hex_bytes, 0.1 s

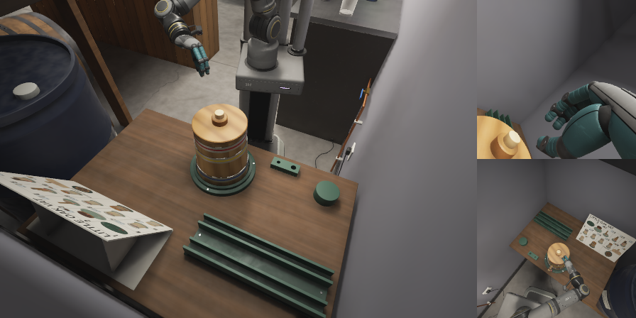R -95 419 653, 32 80 -52, 38 -60 -70, 19, tips 13 24 104, 20 55 105, 5 55 105. Base. Camera 1557, 1 78 63, 100 -2 0

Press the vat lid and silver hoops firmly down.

76B78E8477F785D888C2D800800800800800800800800800800800800
